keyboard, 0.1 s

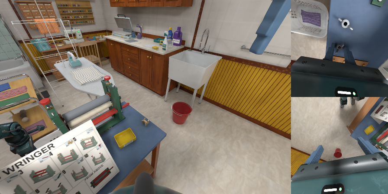R 259 53 211, 0 100 0, -100 0 -1, 110. L -592 622 292, -2 100 -1, 70 0 -72, 30. Base. Camera 625, 0 62 79, 100 0 0

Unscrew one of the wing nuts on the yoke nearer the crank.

L> r1 z2
